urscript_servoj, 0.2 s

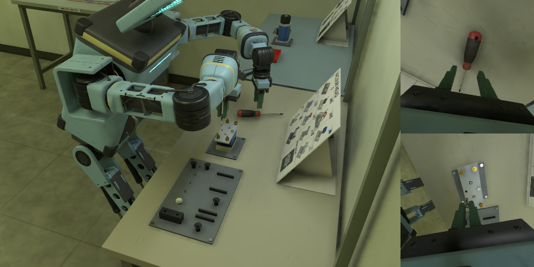R joints 117 11 -88 107 95 -90 7, 378 27 152, -1 2 -100, 100 -1 -1, 10. L joints 110 60 -95 113 86 -84 -101, 455 299 70, 0 0 -100, -44 90 0, 48. Torso joints 439. Base. Camera 694 -1068 856, -28 77 -57, 94 35 1
servoj([2.0483, 0.1877, -1.5378, 1.8709, 1.6645, -1.5761, 0.1290]) # right
rq_move(233) # right
servoj([1.9224, 1.0447, -1.6528, 1.9644, 1.4994, -1.4633, -1.7651]) # left
rq_move(144) # left
set_torso([0.439])
set_base([0.000, 0.000, 0.0000])

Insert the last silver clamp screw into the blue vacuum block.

servoj([2.0211, 0.1584, -1.5589, 1.8504, 1.6274, -1.5531, 0.1352]) # right
rq_move(255) # right
servoj([1.9229, 1.0437, -1.6525, 1.9654, 1.4993, -1.4637, -1.7632]) # left
set_base([0.000, 0.000, -0.0002])
